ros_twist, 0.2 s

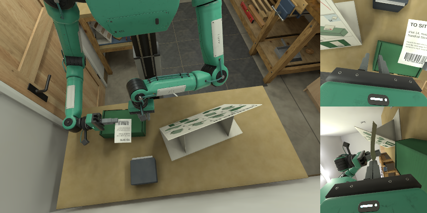R 408 -186 175, 7 100 -1, 0 -1 -100, 0. L 405 -47 154, 14 -1 -99, -8 -100 0, 26. Base. Camera 732 31 876, -46 1 -89, 13 99 -6

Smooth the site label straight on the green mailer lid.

right_twist: {linear: {x: -0.191, y: -0.089, z: -0.069}, angular: {x: 0.01, y: -0.01, z: -0.05}}
right_gripper: {position: 0.000}
left_twist: {linear: {x: 0.012, y: -0.198, z: 0.021}, angular: {x: -0.01, y: 0.03, z: -0.09}}
left_gripper: {position: 0.026}
cmd_vel: {linear: {x: 0.000, y: 0.000}, angular: {z: 0.00}}
